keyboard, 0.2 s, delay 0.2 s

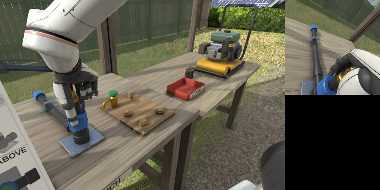R -211 313 451, 0 100 0, -21 0 98, 50, tips 22 31 177, 34 102 178, 9 103 178, -14 61 80, -31 59 72. Base. Camera 427, 0 48 88, 100 0 0

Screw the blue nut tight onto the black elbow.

> e22 x15
